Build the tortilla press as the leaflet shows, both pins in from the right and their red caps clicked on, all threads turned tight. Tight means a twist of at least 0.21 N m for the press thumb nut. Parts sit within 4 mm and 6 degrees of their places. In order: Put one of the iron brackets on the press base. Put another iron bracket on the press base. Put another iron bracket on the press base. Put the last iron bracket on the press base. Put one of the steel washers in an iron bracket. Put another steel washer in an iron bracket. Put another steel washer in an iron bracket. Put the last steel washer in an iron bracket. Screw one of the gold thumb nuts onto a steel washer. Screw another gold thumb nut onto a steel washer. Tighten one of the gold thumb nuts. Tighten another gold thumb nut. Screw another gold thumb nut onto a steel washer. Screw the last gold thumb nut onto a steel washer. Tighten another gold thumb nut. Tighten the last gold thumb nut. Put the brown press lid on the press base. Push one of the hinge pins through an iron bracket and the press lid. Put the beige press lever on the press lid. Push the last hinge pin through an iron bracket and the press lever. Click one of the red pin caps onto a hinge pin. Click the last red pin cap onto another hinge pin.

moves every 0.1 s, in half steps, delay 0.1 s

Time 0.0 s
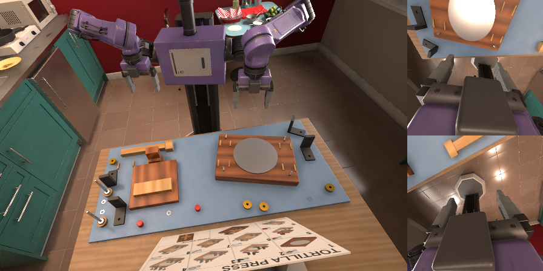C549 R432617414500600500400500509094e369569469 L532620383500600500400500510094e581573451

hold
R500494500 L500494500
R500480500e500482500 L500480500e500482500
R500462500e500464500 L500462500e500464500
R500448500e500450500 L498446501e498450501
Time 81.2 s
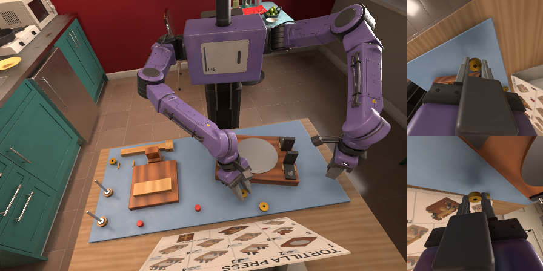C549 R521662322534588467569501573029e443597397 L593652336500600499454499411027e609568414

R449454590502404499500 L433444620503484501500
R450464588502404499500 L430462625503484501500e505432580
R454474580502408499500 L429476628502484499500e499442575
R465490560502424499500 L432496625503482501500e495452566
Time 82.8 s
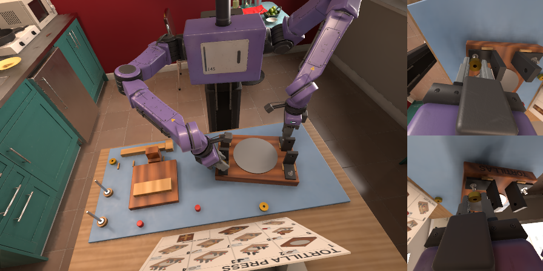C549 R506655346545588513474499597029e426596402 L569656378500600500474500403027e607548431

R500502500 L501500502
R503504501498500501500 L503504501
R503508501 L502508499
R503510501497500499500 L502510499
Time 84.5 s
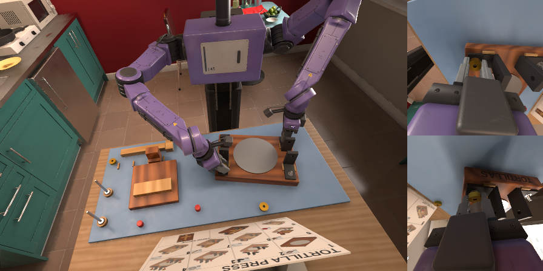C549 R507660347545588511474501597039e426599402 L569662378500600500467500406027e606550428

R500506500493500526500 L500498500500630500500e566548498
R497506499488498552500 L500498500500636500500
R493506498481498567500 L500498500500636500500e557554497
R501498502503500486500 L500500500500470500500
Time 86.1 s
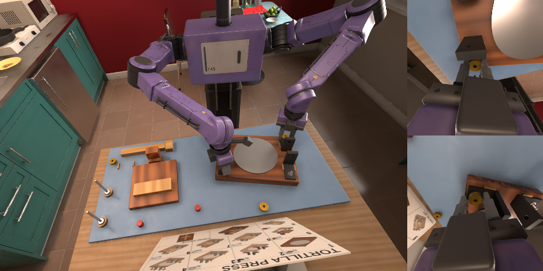C549 R506662346504600501471500596039e440588399 L570662379500600500412500548027e624567428

R496500500498424505500 L497498499500634500500e523542500
R497500499500424500500 L497498499500632500500
R498500501500448500500 L496498501500632500500e517536500
L496498501499632498500
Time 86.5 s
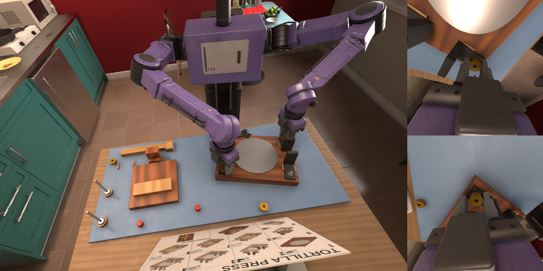C549 R506662346500600499430500572039e444586399 L570662378500600500490500600027e630576428

L496498501499632498500e512532498
L496498501499632498500
L496498501500634500500
L496498501500634500500e506526498
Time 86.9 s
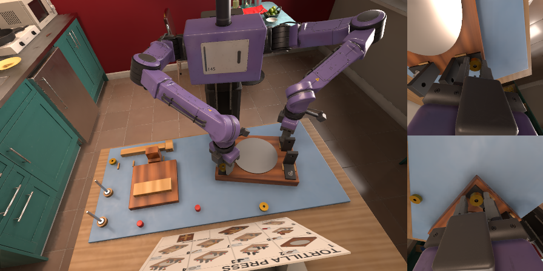C549 R506662346500600499429500570039e444586399 L570662378501600499569500572027e632582428

L497498503499634498500
R500498500 L497498503499632498500
L497498503499632498500e506524500
L499498503501632497500
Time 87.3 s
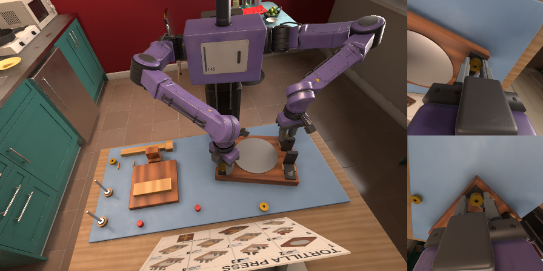C549 R506662346500600500429500570039e444586399 L570662378500600499600500494027e634586428

L499498503501634497500
R499500503500500500461 L499498503499634498500e504522500
L499498503499632498500
L499498503499624498500
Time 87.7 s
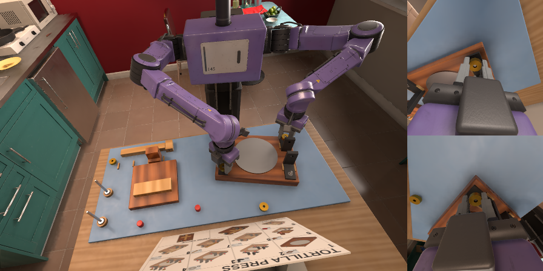C549 R506662347499600500429500570027e444586399 L569662378500600499561499420027e635590429

L501498502499586498500
hold
hold
hold
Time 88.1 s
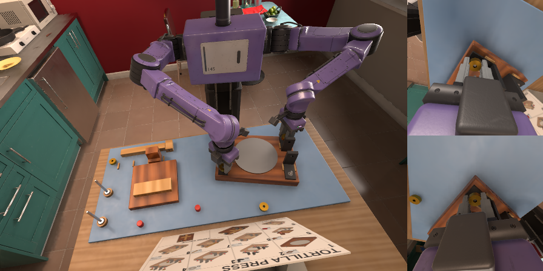C549 R506662347499600500429500570027e444586399 L569662378499600499527499404027e635592429

hold
L501498502
hold
hold
L500500500500500500500
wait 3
R503500497499546498500 L503500501500500500511
R503500497499592498500 L503500501500492500500
R504500499500624500500 L503500501499450498500
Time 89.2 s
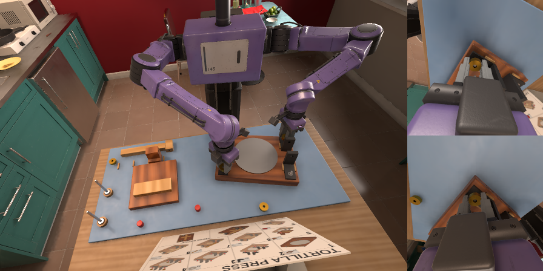C549 R506662347500600500434500575027e444586399 L569662378499600499527499404037e635591429

R504500499500628500500 L500500500500404500500
R502500499500628500500 L498500501500374500500e495482498
R503500501500628500500 L500498500500366500500
R503500501500628500500 L501500502500366500500
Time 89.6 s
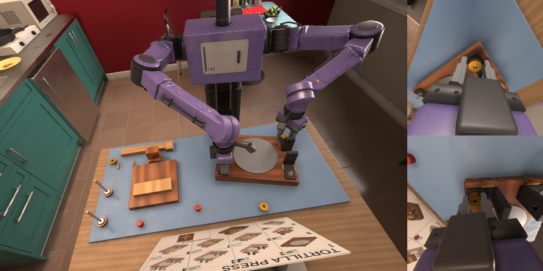C549 R506662346500600500520500598027e444587399 L569662378500600499577499436038e635588428

R501500504500628500500 L502498499500366500500e492480497
R502500506500628500500 L501500502500366500500
R502500506500622500500 L503498501500370500500
R505500507500596500500 L501498502498398501500
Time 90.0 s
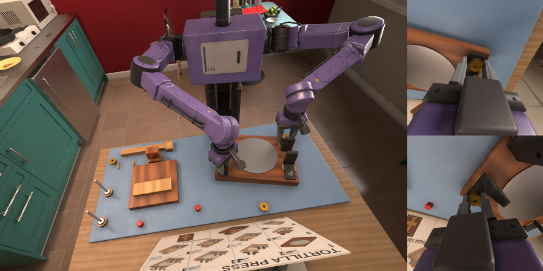C549 R506662345500600500586500551027e443588399 L569662378501600500598499518038e633584428

R505500507500568500500 L501498502498428501500
R505500509500548500500 L501500504500450500500e497496499
R507500508500542500500 L503500503500456500500
R507500508500542500500 L503500501500456500500
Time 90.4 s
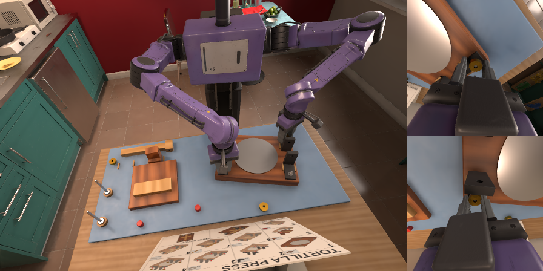C549 R505662345500600500600500509027e443588399 L569662378501600500579500561038e632582428

R507500508500546500500 L501498502500450500500
R507500508502572499500 L501498502500424500500
R507500508502600499500 L501500504500394500500e491480499
R509500507502620499500 L503500503498374501500
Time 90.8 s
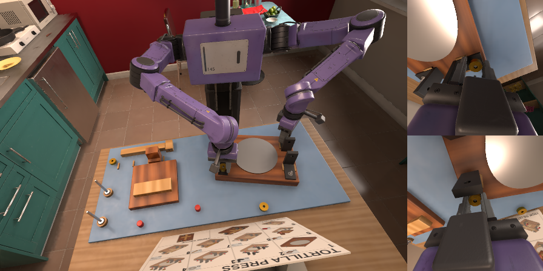C549 R505662345500600500595500470027e443589399 L569662378501600500548499588038e631579428

R509500507502626499500 L503500501498368501500
R511500506502628499500 L503498501498366501500e483466500
R511500506501628497500 L503500501501366502500
R513500506501626497500 L503500501501366502500e480466499
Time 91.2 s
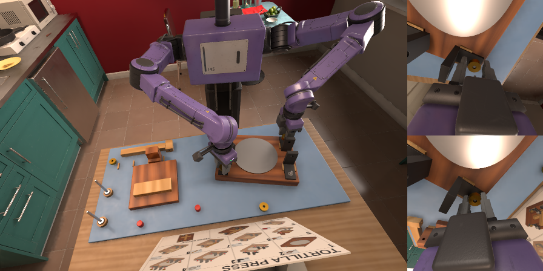C549 R505662346499600500552500415027e442590399 L569662378501600500476501597038e629574428

R512500504501626497500 L504500499501366502500
R514500503499626498500 L504500500500366500500e472460500
R513500501499622498500 L504502500500370500500
R513500499499596498500 L504502500500398500500
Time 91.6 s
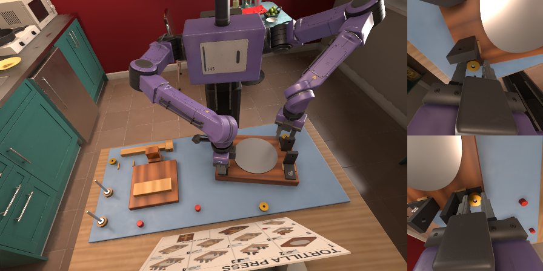C549 R504662346499600500473500404027e442591398 L569662378500600500410500544038e624567428

R513500499499568498500 L504500499498428501500e484476502
R512500498499548498500 L504500499499448503500
R513500499499542498500 L504502499501454502500
R515500501499540498500e493560494 L504502499501456502500
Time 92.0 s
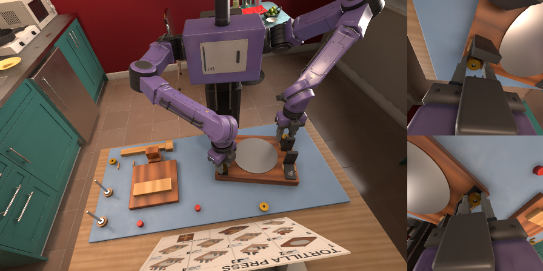C549 R505662347500600500426500433027e441592398 L569662379500600500401500486038e620561428

R515500499499542498500e490624497 L504502499500454500500e492492501
R514498497499554498500e507666506 L504500499500444500500e479480502
R512500498499566496500e528666517 L504500500500434500500
R512500498499574496500e544640526 L507500502500426500500
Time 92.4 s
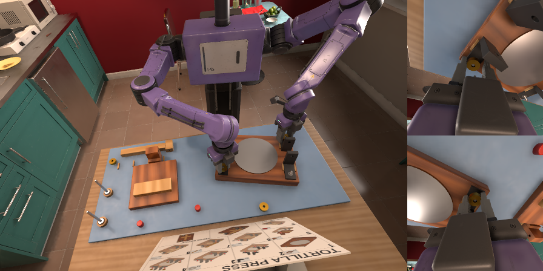C549 R505662346498600500409498459027e442616399 L569662378500600500411500454038e616557428

R508500499496580495500e559620531 L503500503498442501500
R508500499496590495500e573606539 L503500501498468501500
R506500500499590496500e574584538 L501500502500490500462
R506500500499562496500 L500500500
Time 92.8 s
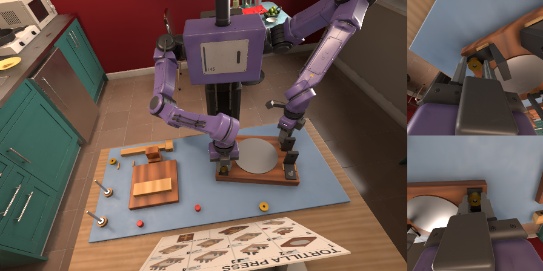C549 R506662346498600500401498512027e453635405 L569662378500600499431500428038e612554428

R504500499499528496500
hold
hold
R504500499 L498500501
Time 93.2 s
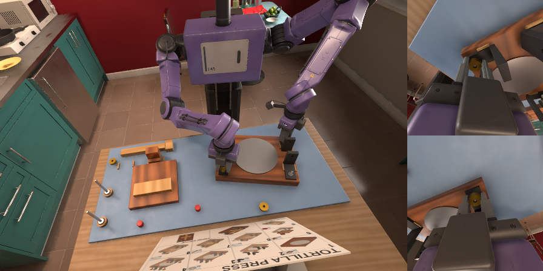C549 R506662346499600500405499532027e456638406 L570662378500600500431500428029e612554428

hold
hold
R500500500500500500500
L498500501
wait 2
R500500500500500500511 L498500501500548500500
R500500500499490498500 L498500501500596500500e542538499
R502500499499450496500 L498500501500628500500
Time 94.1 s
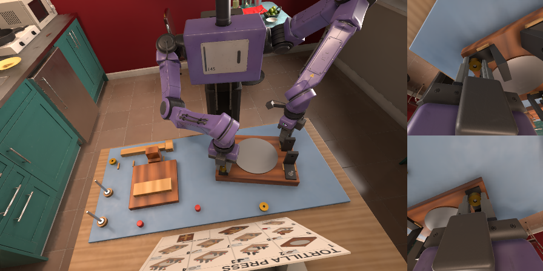C549 R506662346499600500405499532038e456638406 L570662378500600500420500440029e615557428

R502500499499406498500 L498500501502634499500e551554498
R500500500500376500500e471474485 L498500501502636499500
R500498500500368500500e458456480 L498500501502636499500
R498500501500368500500 L498500501500636500500
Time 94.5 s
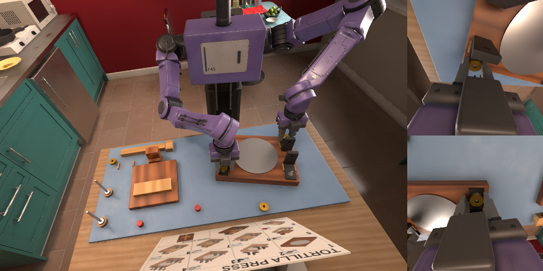C549 R506662346500600500404499472038e451634404 L570662378500600500402500522029e624566428

R498500501502368499500 L498500501500636500500
R498500501502366499500 L498500501500636500500e523542500
R498498501502366499500 L498500501500634500500
R499498503499366498500 L498500501500634500500e519540499
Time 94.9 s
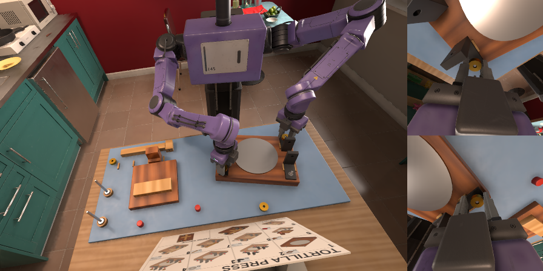C549 R506662346500600500460500408038e446627401 L570662378501600500454500589029e628574428

R501498502499366498500 L496500501500636500500
R498500501500368500500 L496500501502636499500e516536498
R498500501500368500500 L496500501502636499500
R498500501500366500500 L496500501500636500500
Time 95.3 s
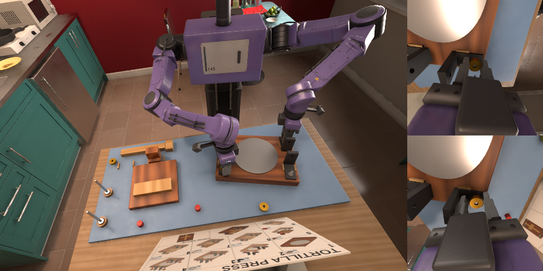C549 R506662346500600500544500410038e443622400 L570662378501600500539500592029e631580428

R498498501500366500500 L496500501500636500500
R498498501500366500500 L496500501500636500500e511530502
R498498501500366500500 L499500503500636500500
R498500501502366499500 L499500503500636500500
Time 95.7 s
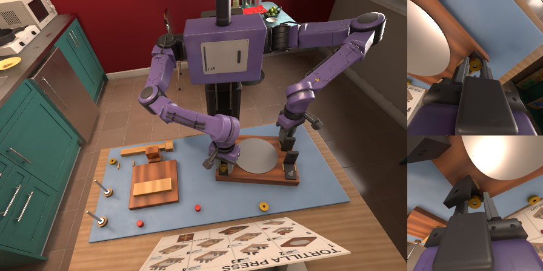C549 R506662346499600500594501466038e442617399 L570662378501600499592500539029e633583428

R498498501502366499500 L499500503499636498500e507524502
R500498500499366498500 L499500503499634498500
R500498500499366498500 L499500503499634498500
R501500502500366500500e497482499 L499500503501634497500e504520499
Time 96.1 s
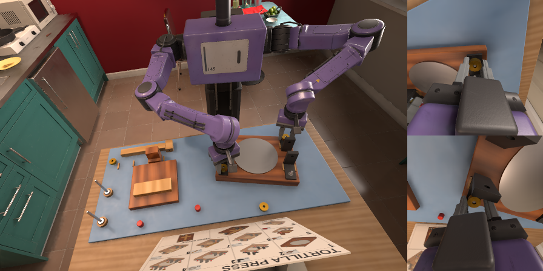C549 R506662346499600500587500550038e441612398 L570662378500600499589500454029e635588428

R498498501500368500500 L499500503499628498500
R501500502500366500500 L499500503500586500500
R498498501500374500500 L498500501500540500500
R499498503500414500500 L498500501500510500500
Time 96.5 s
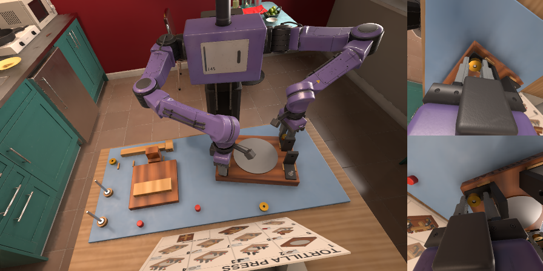C549 R506662346499600500507500600038e440606398 L569662378500600499529499404029e635591428

R500498500500460500462
hold
R501500502502500499500
hold
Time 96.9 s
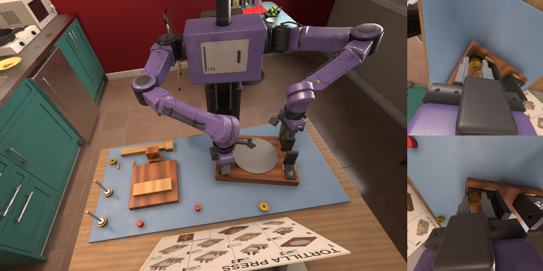C549 R506662346499600499479500598029e440605398 L569662378500600499527499404029e635591428

hold
hold
R501500502500548500500 L498500501500500500510
R501500502500596500500e501522502 L498500501500492500500
R501500502502628499500 L498500501500450500500
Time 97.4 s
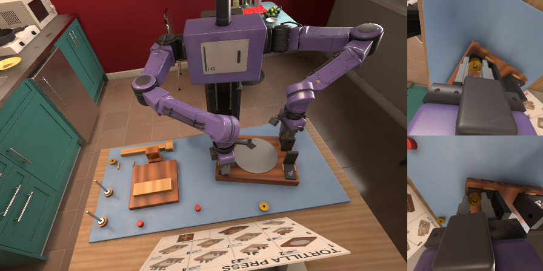C549 R506662346499600499496501600029e440607398 L569662378500600499527499404039e635591428

R500500504501634497500 L501500502500404500500
R500500504500636500500 L501498504500374500500e498484501
R500500506500636500500 L501498502498366501500
R501500508502636499500 L501498502498366501500
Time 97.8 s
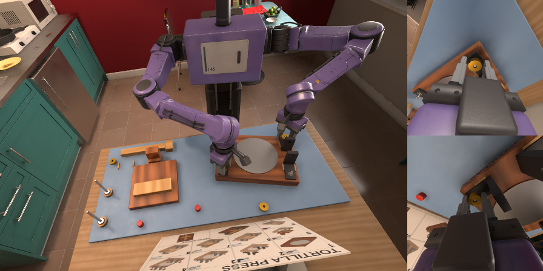C549 R506662345500600500573501568029e440611398 L569662378500600500577500436039e635589428

R503500507502636499500e506532504 L501498502500366500500
R504500509502636499500e508532503 L501498504500366500500
R505500509502636499500e508534505 L501498504500366500500
R505500509502636499500 L501498504500366500500
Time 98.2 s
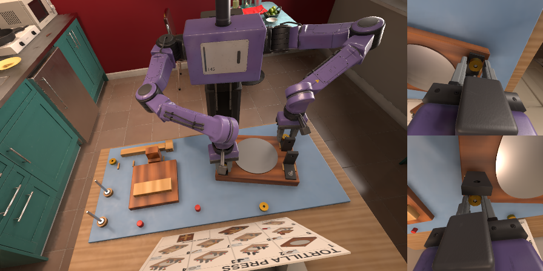C549 R505662345500600500599500488029e441616399 L569662378501600500598499518039e633584428

R507500508500636500500 L501498502500366500500e490476497
R506500504500636500500 L501500502500366500500
R506500504499636498500 L501502502500366500500
R506500504499636498500 L501500502500366500500e486472497
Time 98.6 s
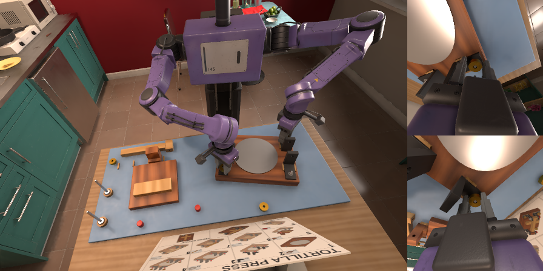C549 R505662346499600500554500416027e443621400 L569662378501600500549500587039e631579428

R506500504499634498500 L503498501498366501500
R506500504499634498500 L503498501498366501500e485472499
R506500504499636498500 L501500502500366500500
R508500503499636498500e523536510 L501500502500366500500e478466498
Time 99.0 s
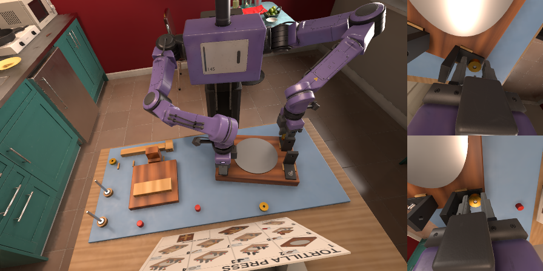C549 R505662346500600500471500404027e445626401 L569662378501600500465500594039e628573428

R508500503499636498500 L501500502500366500500
R508500503499636498500 L501498502500366500500e474462499
R507500502499634498500 L503498501501368502500
R505500502500628500500 L503500501499374503500
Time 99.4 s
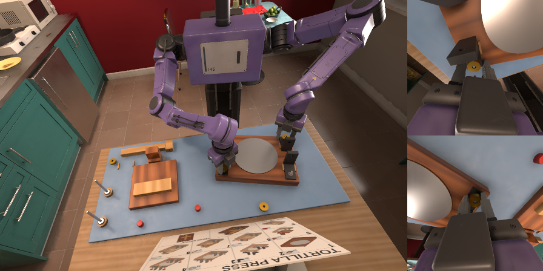C549 R505662346500600500408500461027e449632403 L569662378501600500406500533039e623566427

R505500502500618500500 L503500501498382501500e468460501
R505500502500590500500 L501500502500382500500
R505500502499550498500 L501498502500376500500e458458501
L501498502500400500500
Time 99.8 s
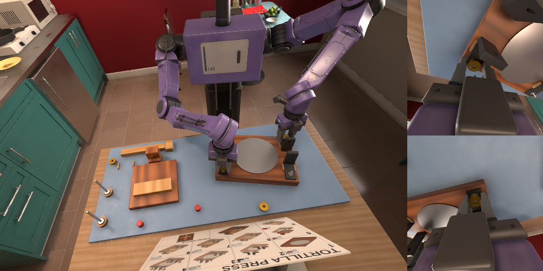C549 R505662346499600500404499527027e455638406 L569662378500600500410500456039e616557428

L501498502500444500461
hold
hold
hold
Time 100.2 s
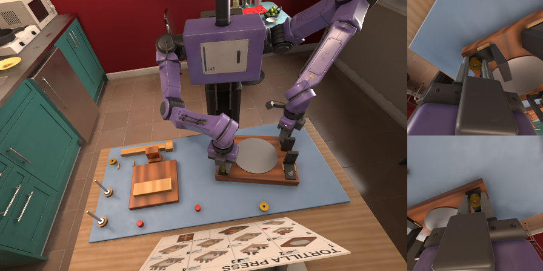C549 R505662346500600500405500530027e456638406 L569662379500600500431500428029e613555428

hold
hold
R500500500500500500500
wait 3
R502500499500500500511 L500500500498548501500
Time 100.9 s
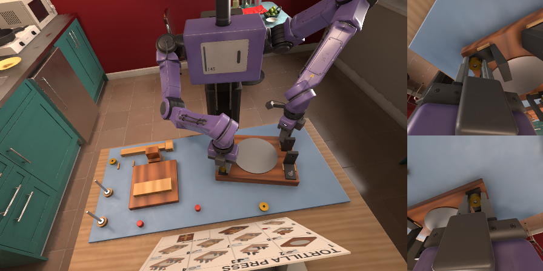C549 R505662346500600500405500530027e456638406 L569662379500600500431500428029e613555428

R503500501500492500500 L500502500500594500500e540536499
R504500500499452498500 L500502500500626500500
R505500502499406498500 L499502498501632502500e549552498
R503500501500376500500e468472484 L499502498500636500500
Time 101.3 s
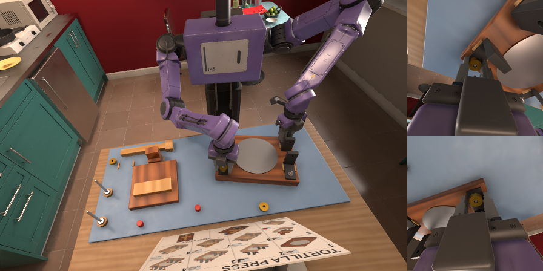C549 R506662346500600500402500521038e456638406 L569662379500600500405500468029e618560428

R500500500500368500500e457456478 L499502498500636500500
R499500498500366500500 L497502499500636500500
R500500500502366499500 L497502499500636500500e527542498
R498500501502368499500 L497502499500636500500
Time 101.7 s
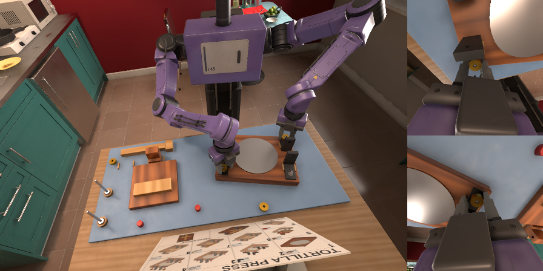C549 R506662346500600499426500433038e448630402 L570662379500600500421500561029e627570428

R498500501502368499500 L496502500500634500500e521542498
R498500501500366500500 L496502500500634500500
R498498501499366498500 L496502500502636499500
R497498499499366498500 L496502500500636500500e515534499
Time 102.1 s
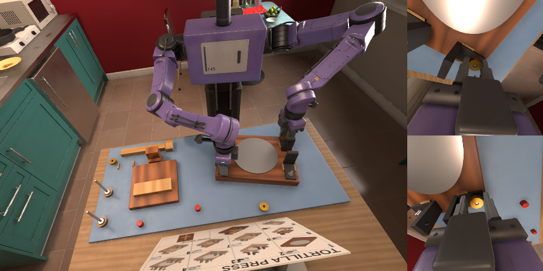C549 R507662346500600500503500400038e444625401 L570662378501600500496500600029e630577428

R497500499500366500500 L494502502500636500500
R498500501500366500500 L494502502500636500500
R498498501500368500500 L494502502502636499500e513530501
R498498501500368500500 L495502504502636499500
